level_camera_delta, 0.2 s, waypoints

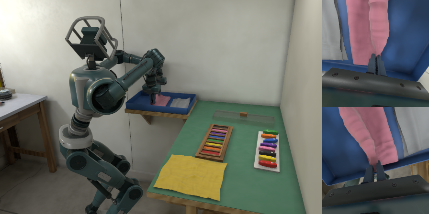R -69 600 1651, 4 99 15, 92 2 -39, 8. L -33 603 1828, 0 100 0, -94 0 35, 3. Base. Camera 658, -1 36 93, 100 3 0

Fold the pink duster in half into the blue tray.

R494509501500498500497 L491509502500499500503 B500500500
